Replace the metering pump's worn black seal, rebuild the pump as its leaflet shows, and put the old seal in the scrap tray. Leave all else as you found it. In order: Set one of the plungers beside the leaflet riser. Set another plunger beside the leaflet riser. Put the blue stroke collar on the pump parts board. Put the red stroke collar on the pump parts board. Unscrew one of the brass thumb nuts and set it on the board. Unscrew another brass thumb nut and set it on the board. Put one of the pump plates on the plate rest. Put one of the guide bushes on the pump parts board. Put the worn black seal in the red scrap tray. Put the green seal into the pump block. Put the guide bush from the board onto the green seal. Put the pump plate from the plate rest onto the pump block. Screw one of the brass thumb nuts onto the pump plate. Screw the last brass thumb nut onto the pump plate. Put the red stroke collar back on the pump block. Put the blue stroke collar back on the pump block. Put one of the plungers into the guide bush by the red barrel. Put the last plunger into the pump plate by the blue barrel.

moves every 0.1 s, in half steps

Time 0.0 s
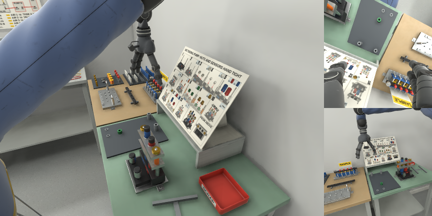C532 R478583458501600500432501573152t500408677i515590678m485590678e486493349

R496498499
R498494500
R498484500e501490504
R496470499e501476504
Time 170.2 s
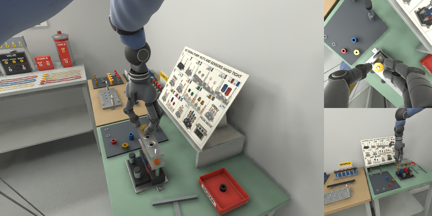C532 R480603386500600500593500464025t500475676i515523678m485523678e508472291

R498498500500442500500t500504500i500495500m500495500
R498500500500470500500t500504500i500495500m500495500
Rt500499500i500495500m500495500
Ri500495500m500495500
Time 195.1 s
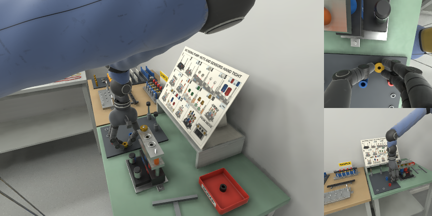C532 R457636400495600498408495461015t500481676i515519678m485518678e514497323

R501424494500490500500m500488496e491448470
R506410489502478498500t500514494i500488496e489442456
R514406480502462498500t500515494e489440443
R522412469502444498500e489444433
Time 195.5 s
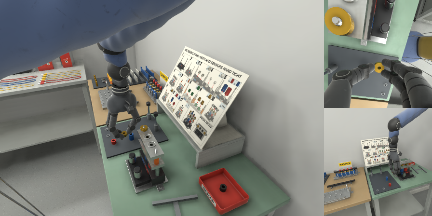C532 R459618397496600499416496446015t500481676i515518678m485518678e512484314

R529424462502428498500e491454425
R534436457502420498500e489462425
R534450457500418498500e492472430
R532460457500416498500e493480434
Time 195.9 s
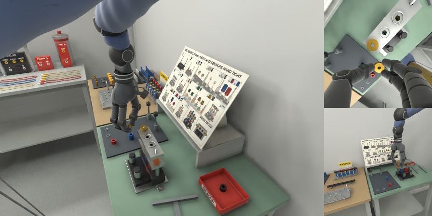C532 R467603388498600499461498408015t500481676i515518678m485518678e509474298

R532468457501418496500e493486434
R532474457501418496500e495494434
R532478457500418498500e493496436
R534476457501418496500e491496437
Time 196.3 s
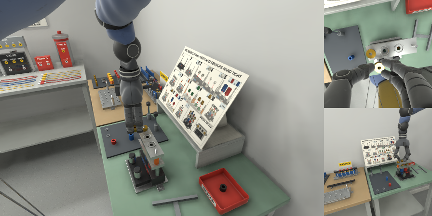C532 R475598378500600500523500403015t500481676i515518678m485518678e507472283

R532478455499418496500e493500436
R532478457499420496500e492504438
R531480459499420496500e492506440
R530480458498420498500e490508441
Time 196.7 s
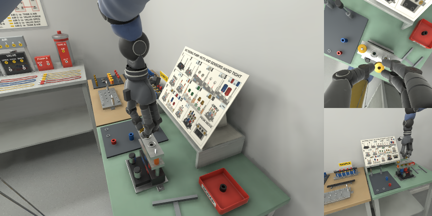C532 R482594370502600500570499429015t500481676i515518678m485518678e505472269

R530478458496420497500e490508441
R530486458497424495500e491512446
R529498462497428495500e494518450
R521514471497444495500e500522467
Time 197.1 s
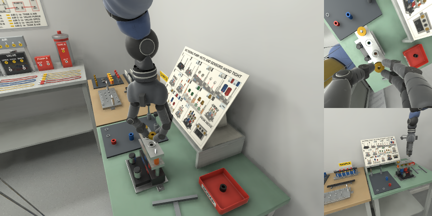C532 R490591359504600500599496487015t500481676i515518678m485518678e503474257

R509526485498470498500e504520487
R501524496498490500500e509518497
R498510500e505510497
R496498499500500498500
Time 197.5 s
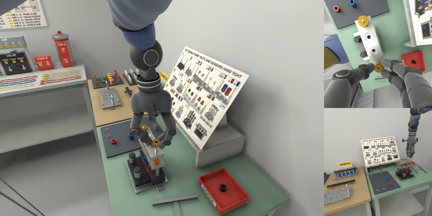C532 R492596357505600500600495501015t500481676i515518678m485518678e504476256

R496496499
hold
R496502501
R496510499
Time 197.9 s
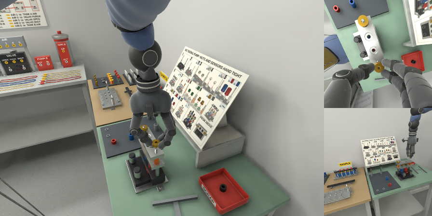C532 R492597357505600500600495501015t500481676i515518678m485518678e504476256

R496514499
R496516499
R496510499
R496502499
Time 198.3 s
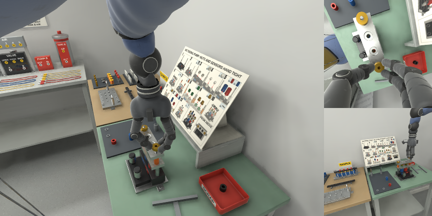C532 R492600357505600500600495501015t500481676i515518678m485518678e505478257

hold
hold
hold
R498504500
R498510500t500514495
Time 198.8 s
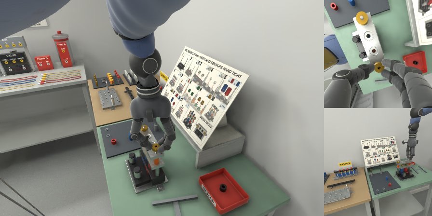C532 R492601357505600500600495501015t500481676i515518678m485518678e505479257

R496512499
R496510499500504500500
R496504501500528500500
R498500502500556500500e503502507
